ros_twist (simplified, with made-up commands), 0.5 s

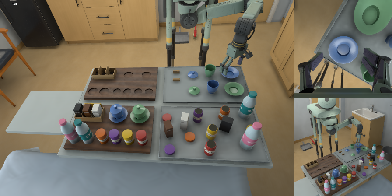R 573 250 62, 0 -1 -100, 66 -75 0, 108. Base. Camera 1445 16 804, -63 -19 -76, -18 98 -10

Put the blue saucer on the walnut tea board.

twist: {linear: {x: 0.001, y: 0.000, z: -0.011}, angular: {x: 0.01, y: 0.00, z: -0.01}}
gripper: {position: 0.108}
cmd_vel: {linear: {x: 0.000, y: 0.000}, angular: {z: 0.000}}
